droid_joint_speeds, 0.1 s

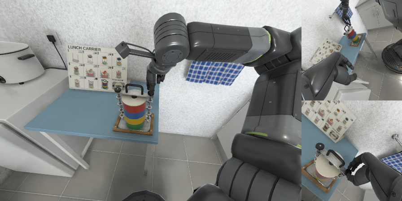R joints 151 54 -113 127 89 -92 91, 422 -237 1042, -1 0 -100, 90 -43 0, 12, tips 15 33 124, 23 60 126, 6 60 125, -10 40 65, -22 39 60. L joints 135 74 -91 94 132 -96 -41, 393 338 1103, 0 -1 -100, -25 97 -1, 5, tips 15 -32 124, 15 -62 126, 6 -43 74, -10 -40 66, -22 -39 59. Torso joints 192. Base. Head -31 35. Camera 143 -45 1282, 61 -43 -67, -52 -85 8

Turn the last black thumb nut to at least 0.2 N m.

[-0.28, 0.59, 0.28, -0.08, 0.27, 0.76, -2.08, 0.87, 0.000, 0.000, 0.000, 0.000, 0.000, 0.000, 0.000, 0.000, 0.000, 0.000, 0.000, 0.000, 0.000, 0.000, 0.000, 0.00, 0.00, 0.00, 0.00, 0.00, 0.00, 0.00, 0.94, 0.000, 0.000, 0.000, 0.000, 0.000, 0.000, 0.000, 0.000, 0.000, 0.000, 0.000, 0.000, 0.000, 0.000, 0.000, -0.001, 0.000, 0.000, 0.00, 0.00, 0.00]
